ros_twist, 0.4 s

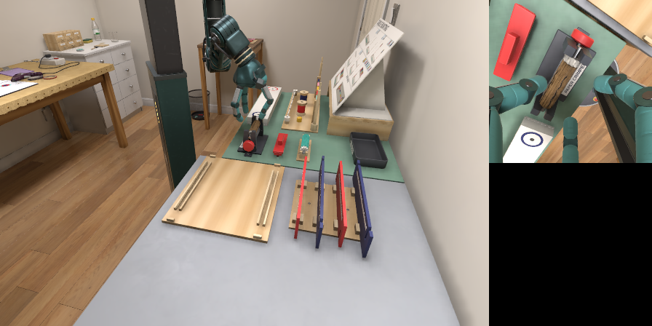R 73 -330 116, -1 0 -100, -79 61 1, 60, tips 0 -38 152, 33 19 153, -33 19 153. Base. Camera -255 -1058 454, 33 77 -55, 92 -39 0

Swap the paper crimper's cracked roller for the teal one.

twist: {linear: {x: -0.003, y: 0.002, z: -0.001}, angular: {x: -0.02, y: -0.02, z: 0.00}}
gripper: {position: 0.060}
thumb: {thumb_x: 0.000, thumb_y: 0.000, thumb_z: 0.000}
index: {index_x: 0.000, index_y: 0.000, index_z: 0.000}
middle: {middle_x: 0.000, middle_y: 0.000, middle_z: 0.000}
cmd_vel: {linear: {x: 0.000, y: 0.000}, angular: {z: 0.000}}
